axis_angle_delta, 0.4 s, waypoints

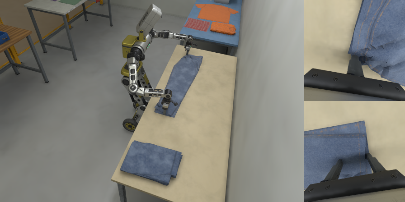R 430 -423 817, 0 1 -100, -2 -100 -1, 73. L 437 552 815, 1 0 -100, -2 -100 0, 0. Base. Camera 630 -1663 2205, -18 67 -72, 95 30 4

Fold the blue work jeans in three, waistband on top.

right position: 0.0 -0.1 -0.4; rotation: -0.64 -0.77 -0.05 0.9; gripper: 7.3
left position: -0.9 0.9 -0.4; rotation: 0.63 0.74 0.24 0.5
base: 0.1 0.0 0.0
